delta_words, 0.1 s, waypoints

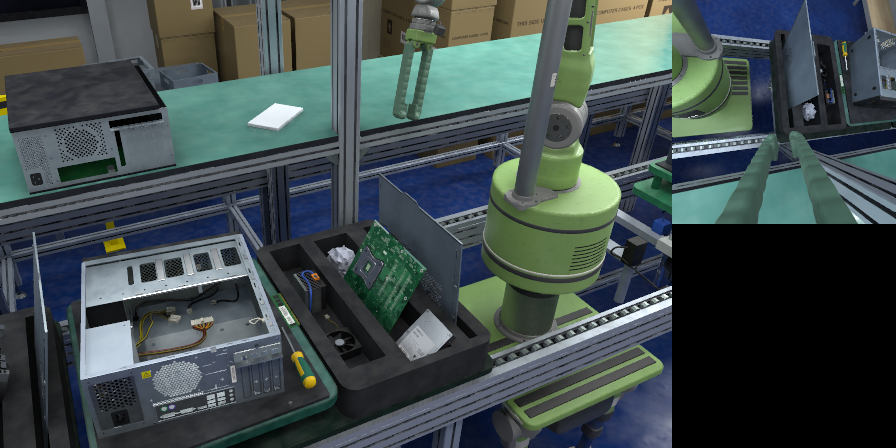R 197 650 1608, -16 94 -29, -84 -28 -46, 24. Camera 1846, 0 53 85, 100 0 0

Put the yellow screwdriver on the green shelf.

R left 47 down 11 near 90 tipnear 4 ccw 1 tipleft 2
